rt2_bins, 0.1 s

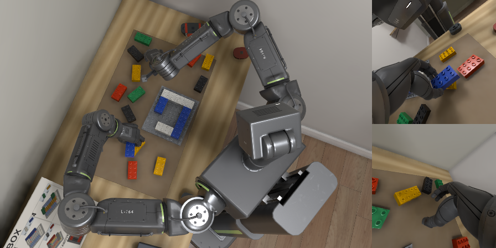R 540 -112 67, -1 0 -100, 91 -41 -1, 52, tips 13 7 104, 20 71 105, 5 71 105, -8 34 56, -18 33 50. L 386 154 79, 0 1 -100, 78 62 0, 27, tips 13 -19 104, 20 -58 105, 6 -58 105, -8 -35 47, -18 -35 43. Base. Camera 137 322 1346, 12 -27 -96, -73 -67 10

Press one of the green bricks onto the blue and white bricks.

0 138 122 128 127 128 113 91 128 128 128 128 128 128 128 128 128 128 128 128 128 128 128 131 109 128 128 128 115 216 129 128 127 128 128 128 128 128 128 128 128 128 128 128 128 128 128 128
